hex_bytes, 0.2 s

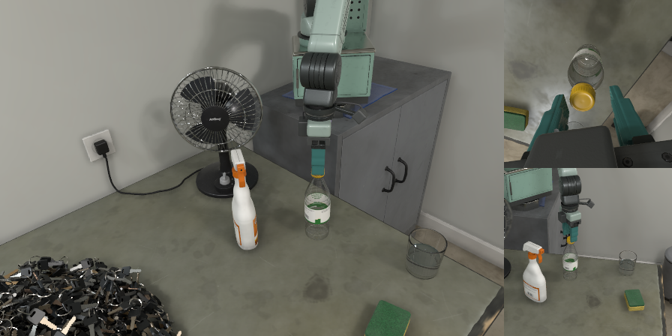R 120 490 747, 0 100 -1, 18 1 98, 52. Camera 716, -4 55 83, 100 8 0

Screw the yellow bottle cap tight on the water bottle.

7FE7FE65C80080080073A
